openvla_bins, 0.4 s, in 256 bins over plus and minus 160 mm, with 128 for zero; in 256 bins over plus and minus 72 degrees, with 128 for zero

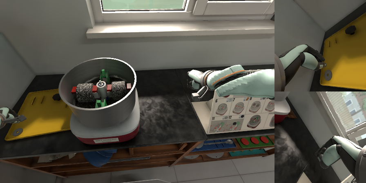R 226 -24 514, 10 46 88, -24 -85 47, 0, tips 18 36 68, 15 37 103, 5 36 63. L -529 124 519, -15 54 83, 64 69 -33, 4, tips 13 -31 104, 18 -47 105, 3 -48 106. Base. Camera 565, 1 -66 -75

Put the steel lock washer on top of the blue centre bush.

128 128 128 128 128 128 0 128 128 128 128 128 128 128 128 128 96 158 142 131 112 111 12 128 128 128 128 128 128 128 128 128 128 128 128
